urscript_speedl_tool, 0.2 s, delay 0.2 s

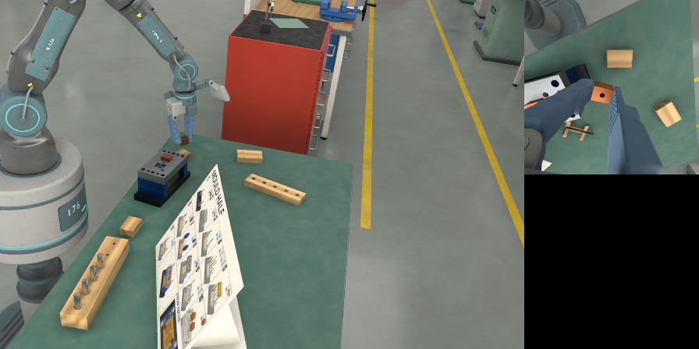R -164 806 1470, 6 100 6, 77 -8 63, 29. Base. Camera 924, 6 53 84, 99 -11 0

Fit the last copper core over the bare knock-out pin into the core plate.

speedl(in_tool([-0.198, -0.129, -0.096, -0.02, -0.12, 1.43]), a=5)
rq_move(255)
set_base([0.000, 0.000, 0.00])
